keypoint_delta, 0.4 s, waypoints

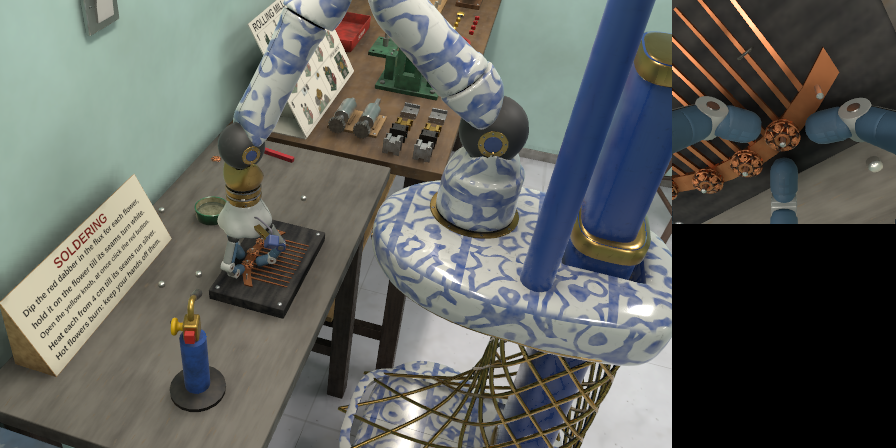R -112 795 895, 1 100 0, -99 1 -10, 31, tips 0 -24 132, 20 12 132, -20 12 132. Base. Camera 821, 4 61 79, 100 -6 0

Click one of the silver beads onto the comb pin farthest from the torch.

R495468527504500501494499501i501500501m499501501 B500500500
